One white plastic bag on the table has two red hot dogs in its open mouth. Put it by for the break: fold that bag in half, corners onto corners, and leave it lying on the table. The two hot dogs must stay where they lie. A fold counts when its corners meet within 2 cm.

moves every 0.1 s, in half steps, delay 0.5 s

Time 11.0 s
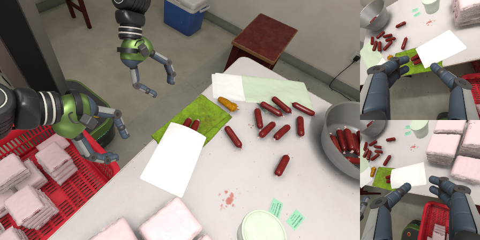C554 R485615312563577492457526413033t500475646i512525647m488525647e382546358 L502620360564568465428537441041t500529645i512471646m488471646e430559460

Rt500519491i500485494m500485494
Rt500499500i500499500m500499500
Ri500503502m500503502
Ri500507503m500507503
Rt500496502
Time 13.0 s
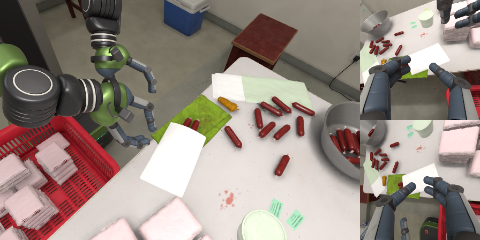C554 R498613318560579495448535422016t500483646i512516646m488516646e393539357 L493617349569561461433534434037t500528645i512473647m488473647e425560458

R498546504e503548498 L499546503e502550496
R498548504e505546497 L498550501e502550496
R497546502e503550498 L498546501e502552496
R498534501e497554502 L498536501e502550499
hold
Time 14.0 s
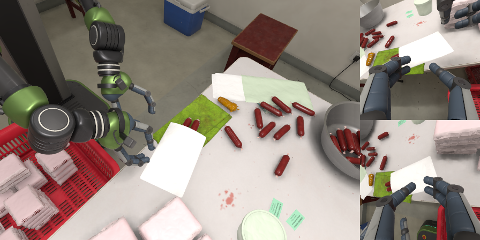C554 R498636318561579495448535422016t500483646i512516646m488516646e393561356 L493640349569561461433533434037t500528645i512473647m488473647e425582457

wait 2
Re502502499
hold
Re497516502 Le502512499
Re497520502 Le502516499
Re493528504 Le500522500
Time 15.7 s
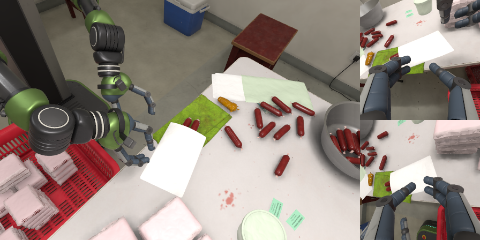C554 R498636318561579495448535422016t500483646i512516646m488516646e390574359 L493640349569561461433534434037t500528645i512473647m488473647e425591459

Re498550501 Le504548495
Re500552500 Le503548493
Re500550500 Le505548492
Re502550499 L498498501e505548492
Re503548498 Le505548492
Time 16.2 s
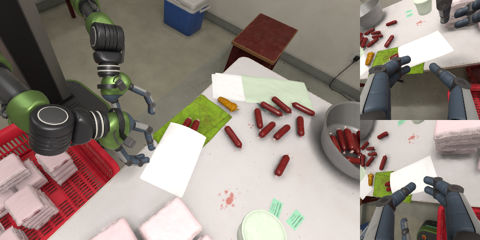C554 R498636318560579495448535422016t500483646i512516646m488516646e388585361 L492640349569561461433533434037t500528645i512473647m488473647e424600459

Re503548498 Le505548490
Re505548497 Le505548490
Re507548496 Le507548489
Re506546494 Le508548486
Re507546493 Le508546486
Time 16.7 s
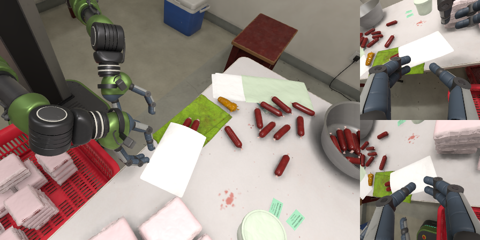C554 R497636318560579495448535422016t500483646i512516646m488516646e387596361 L493640349569561461433534434037t500528645i512473647m488473647e425611458

Re507544493 Le509546485
Re507544493 Le509546485
Re509544492 Le509546485
Re509542492 Le510546482
Re511542491 Le510544482
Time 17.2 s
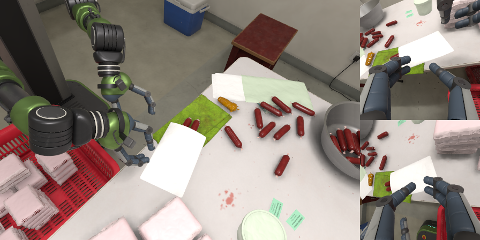C554 R498636318560580495448535422016t500483646i512516646m488516646e387607361 L493640349569561461433534434037t500528645i512473647m488473647e426622456

Re511540491 Le512542481
Re511540491 Le512542481
Re511540491 Le511542479
Re513538490 Le512542478
Re513538490 Le512540478
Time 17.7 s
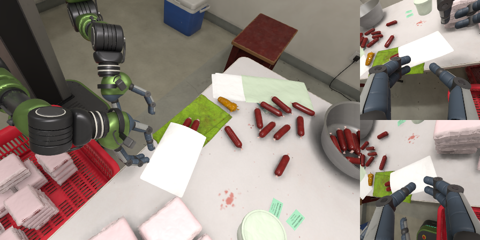C554 R497636318560580495448535422016t500483646i512516646m488516646e389617360 L493640349569561461433533434037t500528645i512473647m488473647e427632454

Re513536490 Le512540478
Re513536490 Le514538477
Re514534489 L499500503e514538477
Re514534489 Le513536476
Re514532489 Le514534477
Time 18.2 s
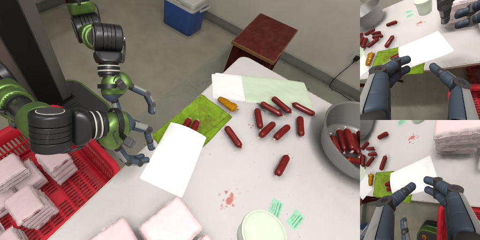C554 R498636318561579495448535422016t500483646i512516646m488516646e391626358 L493640349569561461433533434037t500528645i512473647m488473647e429641450

R499500503e513528490 Le512530478
Re511522491 Le512524481
Re509520492 L498500501e509520485
Re507516493 Le508518486
Re507514493 Le509516488
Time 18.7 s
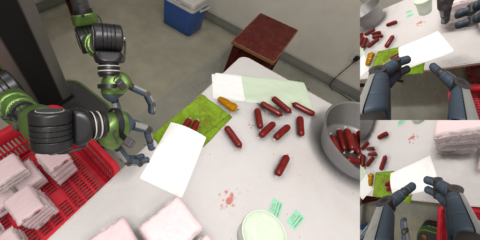C554 R498636318561579495448535422016t500483646i512516646m488516646e394634356 L493640349569561461433534434037t500528645i512473647m488473647e432650445

Re506512494 Le507514489
hold
Re504508495 Le505510492
hold
hold
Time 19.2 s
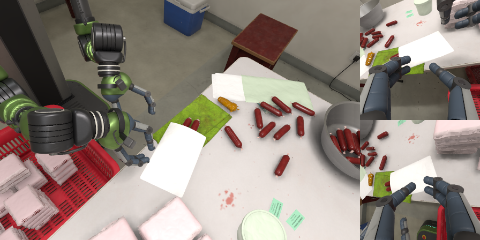C554 R498636318561579495448535422016t500483646i512516646m488516646e396640354 L493640349569561461433534434037t500528645i512473647m488473647e434655441

hold
hold
R506506499501500502500 L499504503504502500500
R519516493504500502500 L501508502508508498500
R539532483506498506500 L506514501517514494500
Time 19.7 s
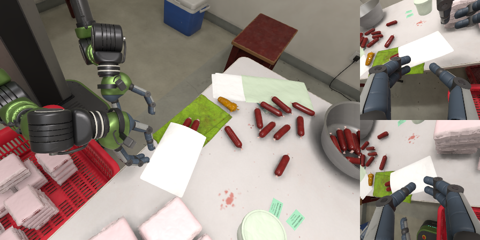C554 R497636318560579495448535422016t500483646i512516646m488516646e397642354 L493640349569561461433534434037t500528645i512473647m488473647e435658439

R555546475508496509500 L509522499526522493500
R562558471510494513500 L512528497532524492500
R560564472512494512500 L517532494532526492500
R546572476511496510500 L522538494534528491500
R535576481507498507500 L529542489533528489500
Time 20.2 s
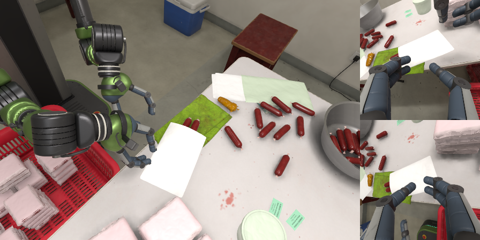C554 R499637317560580497448536423016t500483646i512516646m488516646e398641353 L493641349569561461432536437037t500528645i512473647m488473647e435658439

R522570486 L537550487532526487500
R514556492 L542554481529524487500
R505544497 L537546484523520488500
R501534502 L528534488515514491500
R498522504
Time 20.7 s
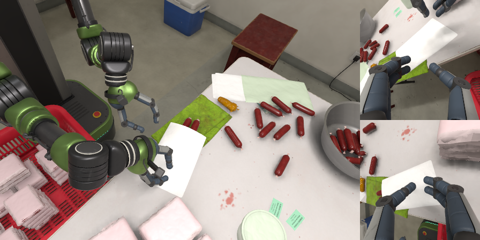C554 R512651311553585505448538424016t500483646i512516646m488516646e405628348 L496648348566566463425553461037t500528645i512473647m488473647e438655435

R498510504 L504508500503502498500
hold
hold
hold
R499504503m500502501
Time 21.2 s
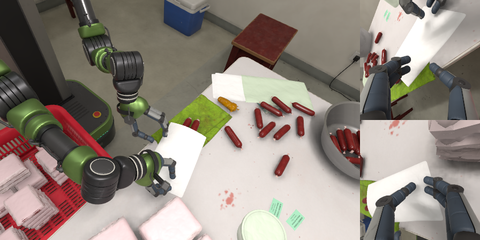C554 R514663309552585506447537424016t500483646i512516646m488516646e408624346 L504658344566567465425565483037t500528645i512473647m488473647e442651432

R499506503m500503501
R499508503
Rm500504502
Rm500505503
Rm500507503
R498504504
Rm500509504
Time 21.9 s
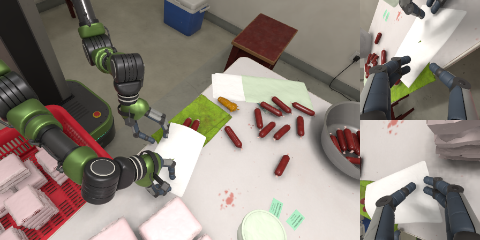C554 R514663309552585506447537424014t500483646i512516646m488514645e408624346 L504658344566567466426565484037t500528645i512473647m488473647e442651432

hold
Rm500510504
R501504509m500511504 L501506502
R503500517 L502514503
R507502524m500512504 L500514504
R508504528m500510503
R508506528
R507506524m500508502
Rm500507502
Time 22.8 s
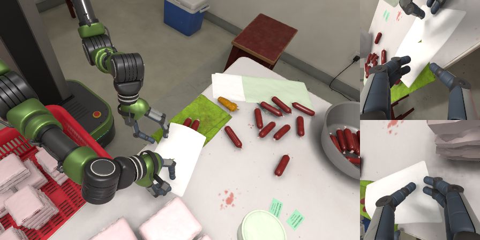C554 R514663310552585506447537424014t500483646i512516646m488513646e408624346 L504659344566567466426565484037t500528645i512473647m488473647e442651432

R502508511m500506502
Rm500505502
Rm500504502
hold
Rm500504502
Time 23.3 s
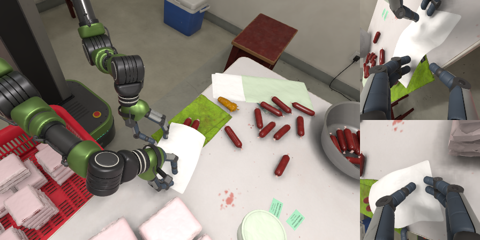C554 R516663314552585505447537424017t500483646i512516646m488518647e408626349 L504660345566567466426565484037t500528645i512473647m488473647e441651433

Rm500504501
Rm500503501
hold
L503498501
L509498499
R498504504 L520498495
R497494502 L534498486
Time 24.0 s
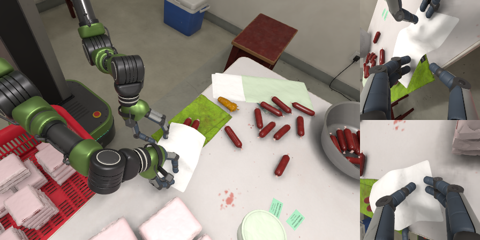C554 R516663314552585506447537424016t500483646i512516646m488517647e408626349 L505660345566567466426565484037t500528645i512473647m488473647e441651433

R496478498m500503502 L544500480
R490450487498498497500 L542498477495494503500
R484424477495496491500m500499500 L530498477489488505500
R471414464491494485500m500497499 L513496475482478509500
R463416455486492478500 L499498475477472512500
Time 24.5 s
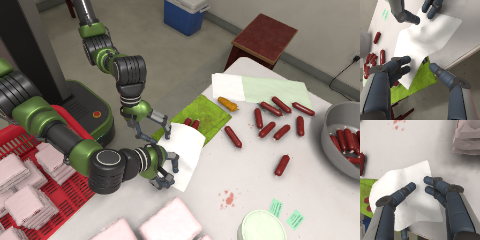C554 R516663315552585506447537424016t500483646i512516646m488517646e408626349 L507660344566567466426565484037t500528645i512473647m488473647e442651432

R454424444482490474500m500498499 L486498473473470514500
R450432442478486476500 L478500471472468515500
R448438438476482480500 L472502473472468515500
R448444438472480485500 L470502474473466514500
R449446440470478486500 L471502476475464513500
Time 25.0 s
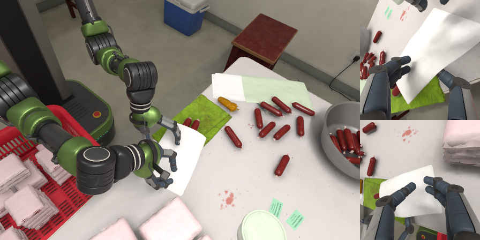C554 R513651310556582504451537421017t500483646i512516646m488518648e407626347 L514660339566567467425561473037t500528645i512473647m488473647e446646429

R453452442471478487500 L473502475477464512500
R463462455478482490500 L477502474477462509500
R474474469484488493500 L480504472477462509500
R487484487491494496500 L483504468479460508500
R492494495 L488502465481460507500
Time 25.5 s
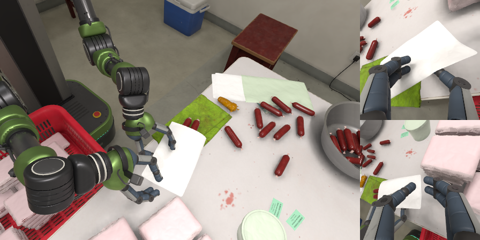C554 R503637296569572498467529410016t500483646i512516646m488516647e400627341 L509661332567568470430545445037t500528645i512473647m488473647e444647428

L498500462487464506500
L512500462491470505500
L530498465499478506500
L545496474506486506500
L551494495509492506500
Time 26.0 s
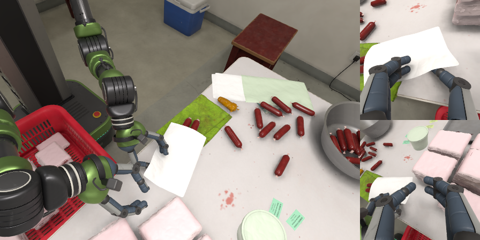C554 R497630288574567496478518404016t500483646i512516646m488516647e397623335 L504662326569569479447529420037t500528645i512473647m488473647e440647426

L548494513509496506500
L535496523
L523496526
L510498520501500502500
hold
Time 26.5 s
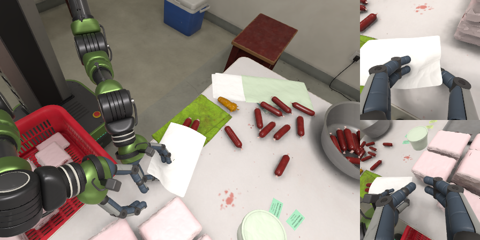C554 R497631288574567496478518404016t500483646i512516646m488516647e397624335 L509662318569572491462525411037t500528645i512473647m488473647e441638417

hold
hold
hold
hold
R502498503
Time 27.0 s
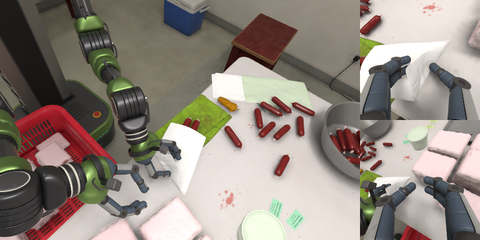C554 R497631288574567496478518404016t500483646i512516646m488516647e397624335 L516662322567574494462527411037t500528645i512473647m488473647e446634416

hold
R502498503
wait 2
Lt500492500i500509500m500509500
L500496504496500500500t500488500i500512500m500512500
L499496506492500502500t500491500i500508500m500508500
L500494507490500504500t500490496i500508497m500508497
L500494507489500505500t500476488i500520492m500520492
L500494507489500505500t500466479i500529486m500529486
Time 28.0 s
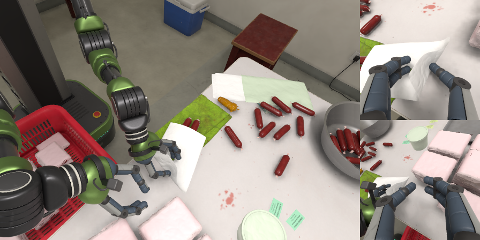C554 R497631288574568496478518404016t500483646i512516646m488516647e398623335 L516662322567574494462527411037t500528645i512473647m488473647e446634416

L500496507489500505500t500472481i500525487m500524487
L499494506490500504500t500480488i500517491m500519491
L499496506492500502500t500485493i500512495m500515494
L499496506493500504500t500490496i500509497m500511496
Lt500493498i500506498m500508497
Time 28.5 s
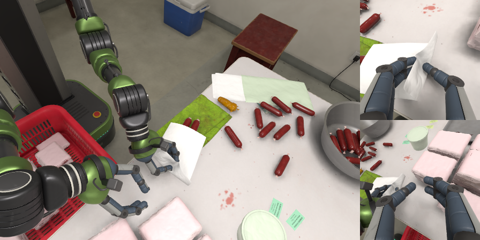C554 R497631288574568496478518404016t500483646i512516646m488516647e398623335 L515661323566575491462522410003t500509641i512489644m488489644e446636418

Lt500497499i500504499m500505498
Lt500500501i500501500m500503499
Lt500502502i500500501m500501500
Lt500504503i500499501m500500501
Li500499501m500499501
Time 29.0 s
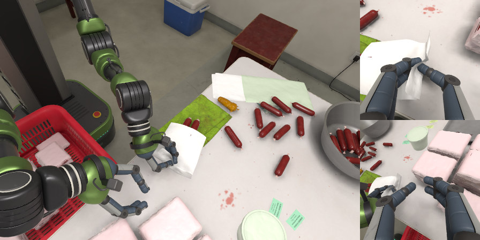C554 R497631288574568496478518404016t500483646i512516646m488516647e398623335 L515661323564576485461515409000t500504640i512495643m488493644e446639421

Lt500503502
Li500499501m500499501
Lt500502501
Lt500499500m500501500
L500496504496500500500t500496499i500503499m500504499
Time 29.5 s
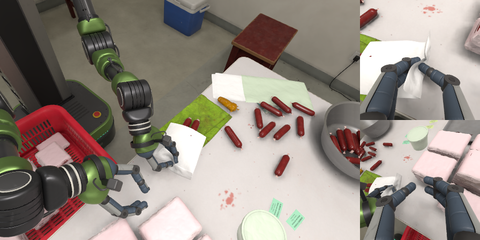C554 R497631288574568496478518404016t500483646i512516646m488516647e398623335 L515661324563576485461514409000t500506642i512493645m488493644e446639421

L501492509492500502500t500494498i500505498m500505498
L504484514484500505500t500495498i500505498
L507476519477500509500m500504499
L510470527468500513500t500496498
L511466533463500516500
L515468540458500519500i500504499
